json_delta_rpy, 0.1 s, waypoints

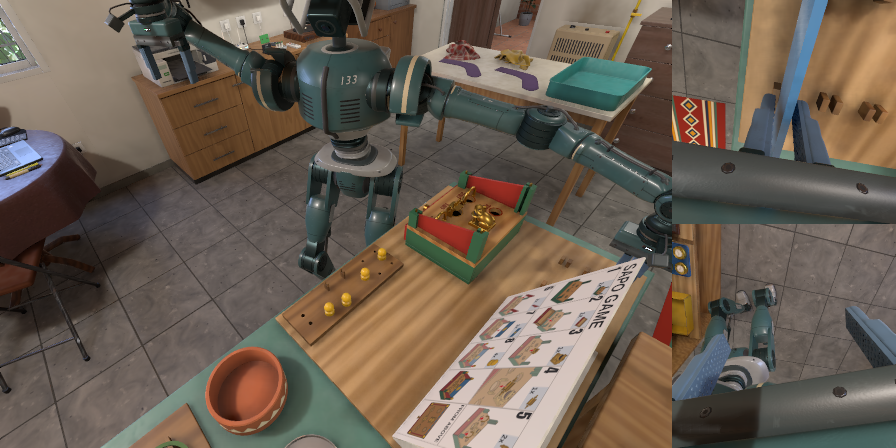R 328 -318 444, 0 0 -100, 0 -100 0, 110. L 275 777 70, -1 1 -100, -42 -91 0, 18. Base. Camera 955 399 712, -66 -33 -68, -39 92 -7

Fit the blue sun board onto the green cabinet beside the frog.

{"right": {"position": {"x": 0.6, "y": 0.0, "z": -0.2}}, "left": {"position": {"x": -0.2, "y": 0.8, "z": -8.6}, "rotation": {"roll": 0.1, "pitch": 0.0, "yaw": 0.0}}, "base": {"forward": -0.1, "left": 0.0, "turn_left": 0.0}}
